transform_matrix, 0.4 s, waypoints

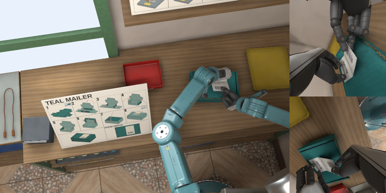R 592 59 900, 81 49 -32, -37 0 -93, 0, tips 16 36 125, 17 50 125, 6 45 66. L 681 69 882, 41 2 -91, -17 98 -5, 26, tips 15 -26 125, 21 -66 125, 4 -68 125. Base. Camera 144 400 2196, 31 1 -95, 1 -100 0
right matrix: 0.449 -0.374 0.811 0.592 -0.874 0.004 0.486 0.059 -0.185 -0.927 -0.325 0.900; gripper: 0.000; thumb: 0.016 0.036 0.125; index: 0.017 0.050 0.125; middle: 0.006 0.045 0.066
left matrix: -0.894 -0.173 0.413 0.681 -0.179 0.984 0.022 0.069 -0.410 -0.054 -0.910 0.882; gripper: 0.026; thumb: 0.015 -0.026 0.125; index: 0.021 -0.066 0.125; middle: 0.004 -0.068 0.125
base: 0.000 0.000 0.000

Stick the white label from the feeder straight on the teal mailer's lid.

right matrix: 0.452 -0.373 0.810 0.590 -0.872 0.005 0.489 0.060 -0.187 -0.928 -0.323 0.902; gripper: 0.016; thumb: 0.016 0.025 0.124; index: 0.015 0.071 0.123; middle: 0.006 0.044 0.071
left matrix: -0.897 -0.173 0.407 0.681 -0.177 0.984 0.026 0.070 -0.405 -0.049 -0.913 0.874; gripper: 0.028; thumb: 0.017 -0.027 0.124; index: 0.021 -0.071 0.126
